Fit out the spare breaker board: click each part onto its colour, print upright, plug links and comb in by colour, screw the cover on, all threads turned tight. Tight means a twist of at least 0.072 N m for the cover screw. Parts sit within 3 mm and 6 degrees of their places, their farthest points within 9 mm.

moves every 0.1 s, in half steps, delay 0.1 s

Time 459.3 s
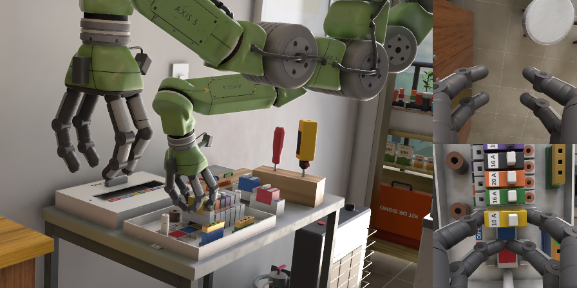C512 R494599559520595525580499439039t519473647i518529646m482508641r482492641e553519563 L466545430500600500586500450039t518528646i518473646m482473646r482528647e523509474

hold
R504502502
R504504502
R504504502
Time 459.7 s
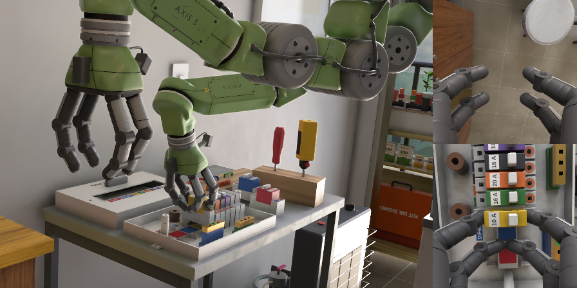C512 R494599559520595525580500439039t519473647i518529646m482508641r482492641e554519563 L466545430500600500586500450039t518528646i518473646m482473646r482528647e523509474

R504504502
R506502500
R508500503
hold
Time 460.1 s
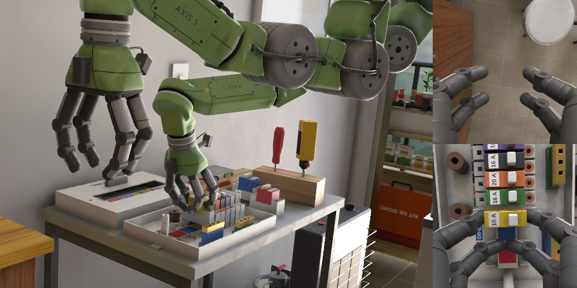C512 R494599559520595525580500440039t519473647i518529646m482508641r482492641e554519563 L466545430500600500586500450039t518528646i518473646m482473646r482528647e523509474

R508500500
R507498496
hold
R504498496
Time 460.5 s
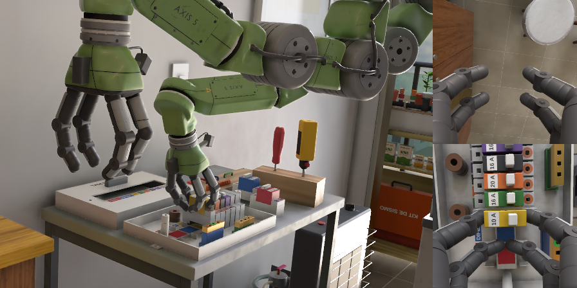C512 R494599559520595525580500440039t519473647i518528646m482508641r482492641e554519563 L466545430500600500586500450039t518528646i518473646m482473646r482528647e523509474

R502498496
R502500496
R501502499
R503504500
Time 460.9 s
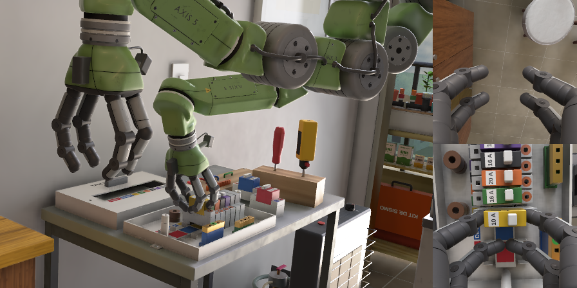C512 R494599558520595525580499440039t519473647i518528646m482508641r482492641e554519563 L466545430500600500586500450039t518528646i518473646m482473646r482528647e523509474

R504504502
R504504502
R504506502497500500500
R506506500494500503500
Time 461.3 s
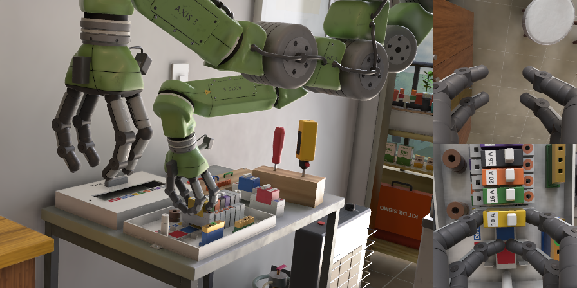C512 R494600559520595525580499440039t519472647i518527646m482508641r482492641e554519563 L466545430500600500586500450039t518528646i518473646m482473646r482528647e523509474

R506504500494500503500
R507506502494500503500
hold
R507508502497498503500
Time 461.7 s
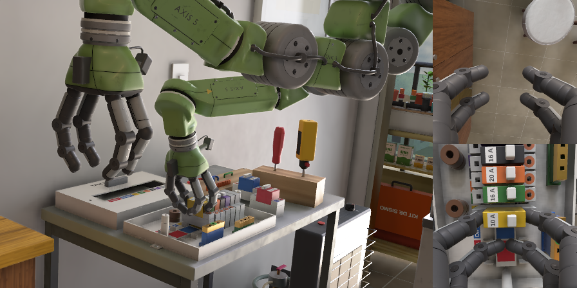C512 R494600558518596522580499440039t519472647i518527646m482508641r482492641e555521564 L466545430500600500586500450039t518528646i518473646m482473646r482528647e523509474

hold
R507508502
R505508503497500500500
hold
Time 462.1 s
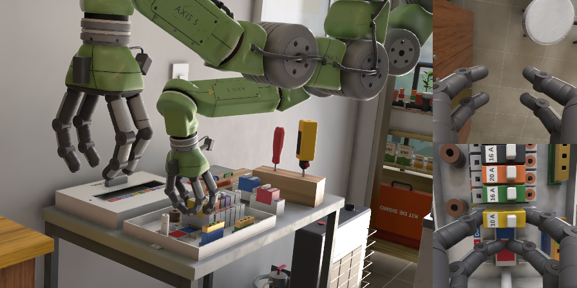C512 R494600558517596521580499441039t519472647i518527646m482508641r482492641e556522564 L466545430500600500586500450039t518528646i518473646m482473646r482528647e523509474

R505506503497500500500
R503498500500500500500
hold
hold
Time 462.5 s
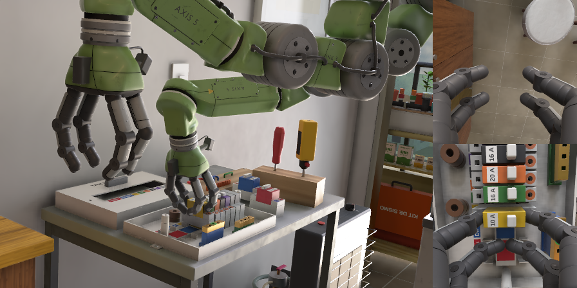C512 R493600558517596521580499441039t519472647i518527646m482508641r482492641e556521564 L466545430500600500586500450039t518528646i518473646m482473646r482528647e523509474

hold
Rt500516495i501478493
Rt500518495i501476492m500498499r500502500
R501506501503500497500t500527490i501465485m500487493r500513494
R503510500507502496500t499530488i501461482m500483490r500517491
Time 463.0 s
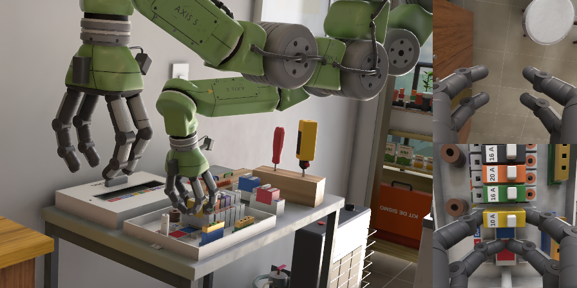C512 R493600558518596522580499441039t519473647i518528646m482506640r482493640e555521564 L466545430500600500586500450039t518528646i518473646m482473646r482528647e523509474

R506514500507502496500i501460481
R507518502i501460482m500485492
R508522503i501460482
R512526505
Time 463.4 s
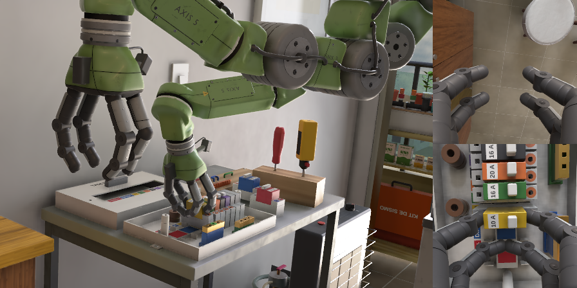C512 R493602558519595525580500440038t518474646i518528646m482505640r482495640e552519562 L466545429500600500586500450039t518528646i518473646m482473646r482528647e523509474

R512528505
R512532505
R512534505
hold
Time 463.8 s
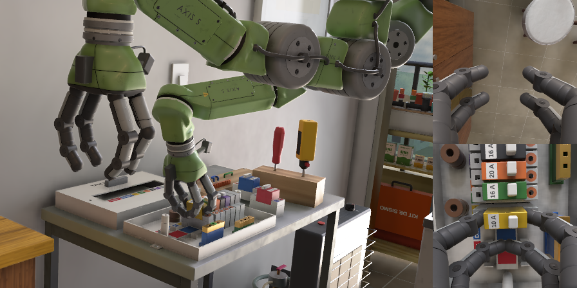C512 R493602558519595526580500440038t518474646i518528645m482505640r482495640e551518562 L467545430500600500586500450039t518528646i518473646m482473646r482528647e523509474

hold
R511522506t500518495i500474493m500491496r500509496
R510510505t500503499i500495499m500498499r500502499
R507504505t500499500i500501500m500501500r500499500
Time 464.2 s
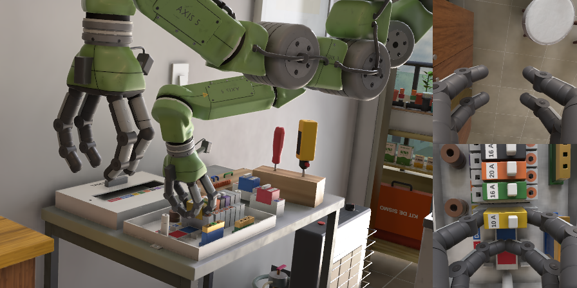C512 R493602558520595526580500440039t518473646i518529645m482506640r482494640e552518562 L466545429500600501587500450039t518528646i518473646m482473646r482528647e523509474

R507498505t500499500i500501500m500501500r500499500
R505496503t500498500i500501500m500502500r500498500
Rt500498500i500501500m500502500r500498500
Rt500492500i500507501m500513503r500487503
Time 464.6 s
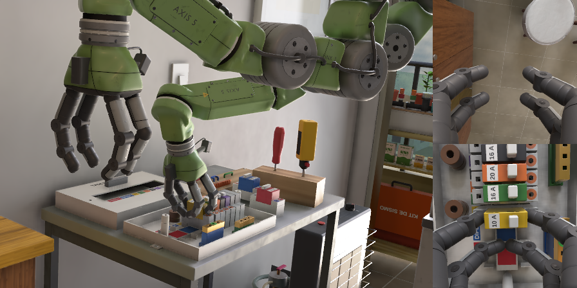C512 R493602559520595525580499440044t518471646i518531645m482508641r482492641e553519563 L466545430500600500586500450039t518528646i518473646m482473646r482528647e523509474

Rt500489500i500512501m500524505r500476505
R503498500i500509501m500524505r500476505
R503498500t500491501m500518503r500482503
Rt500499500m500510501r500490501
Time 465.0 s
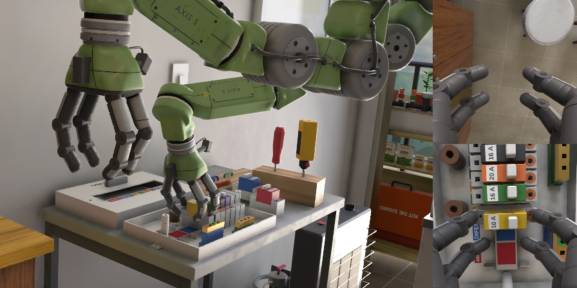C512 R493602558520595525580499440064t518460646i518540646m482531646r482469646e553519563 L466545430500600500586500450039t518528646i518473646m482473646r482528647e523509474

Rt500503501
Ri500498500
Rt500502500i500497500m500502500
hold
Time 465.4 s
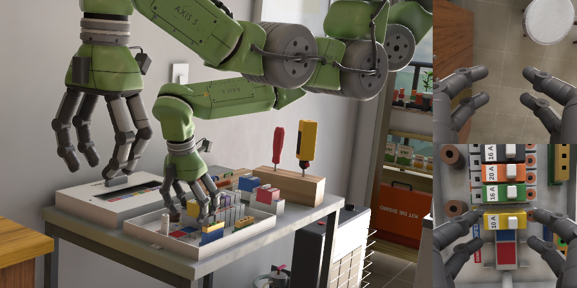C512 R494602558519595525580499440060t518463647i518539646m482536646r482464646e553519563 L466545430500600500586500450039t518528646i518473646m482473646r482528647e523509474

hold
R504498502i500497500
R505498503
Ri500496500
Ri500499500
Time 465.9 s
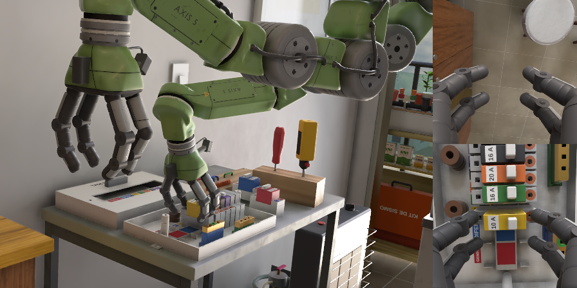C512 R494601559519595525580499440058t518463646i518537646m482537646r482464646e553520563 L466545430500600500586500450039t518528646i518473646m482473646r482528647e523509474

hold
hold
R504482502t500497500i500504500m500504500r500496500
R505464503500504500500
R509450513499516501500
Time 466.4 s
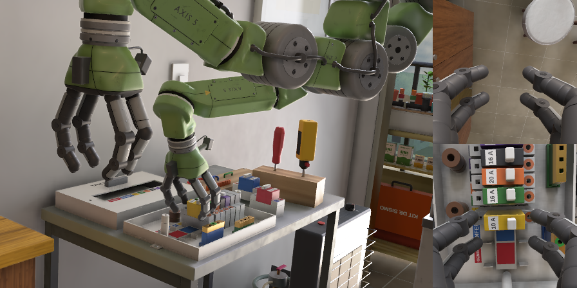C512 R494598559520595525579499439062t518461646i518539646m482539646r482462646e554519563 L466545430500600500586500450039t518528646i518473646m482473646r482528647e523509474

R517446528497532503500
R523456544497548503500
R528474553497558503500
R531486558497564505500
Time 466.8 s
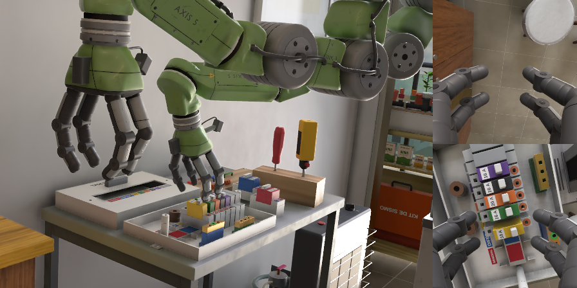C512 R498589567523596515556500417064t518460646i518540646m482540646r482460646e559520570 L466545430500600500586500450039t518528646i518473646m482473646r482528647e523509474

R532494560497568505500
R535498560498572507500
R535500563500572506500
R536500564501572507500
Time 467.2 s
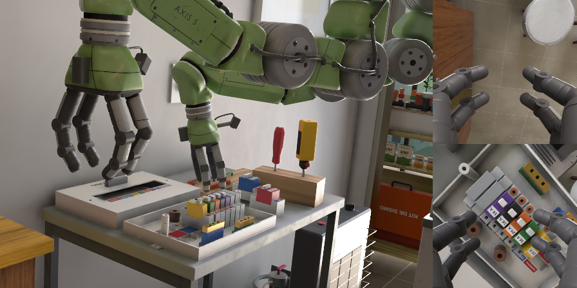C512 R504589579523597501507499400064t518460646i518540646m482540646r482460646e568527580 L466545430500600500586500450039t518528646i518473646m482473646r482528647e523509474

R535500563501572507500
R536502562503574506500
R536502562503574506500e545524524
R536502562505572506500e546520521
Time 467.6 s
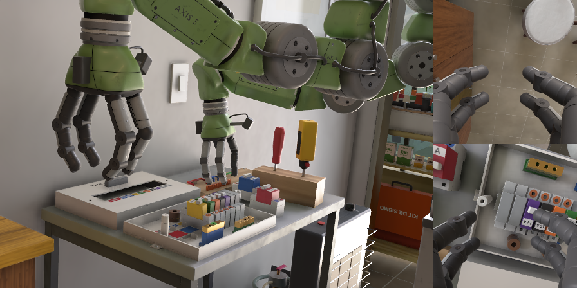C512 R511589592515598491454499411064t518460646i518540646m482540646r482460646e578533586 L466545430500600500587500450039t518528646i518473646m482473646r482528647e523509474

R535500563505572506500
R536502562507572505500
R536502562507574505500
R536502562508574503500
